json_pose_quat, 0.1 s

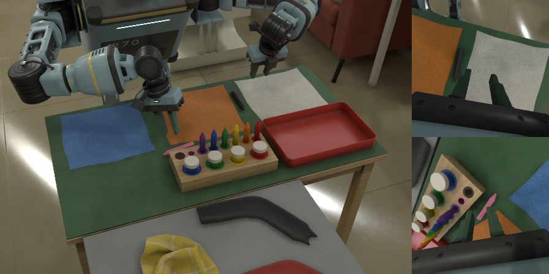R 544 -31 859, 22 17 -96, -59 -76 -27, 25. L 387 317 870, -34 0 -94, 0 100 -1, 37. Base. Camera 1518 -304 1731, -70 27 -67, 35 94 1
{"right": {"position": [0.544, -0.031, 0.859], "rotation": [0.118, -0.936, 0.324, -0.076], "gripper": 0.025}, "left": {"position": [0.387, 0.317, 0.870], "rotation": [0.175, -0.003, -0.985, 0.003], "gripper": 0.037}, "base": [0.000, 0.000, 0.000]}

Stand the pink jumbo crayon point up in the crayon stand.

{"right": {"position": [0.543, -0.030, 0.855], "rotation": [0.117, -0.912, 0.390, -0.045]}}
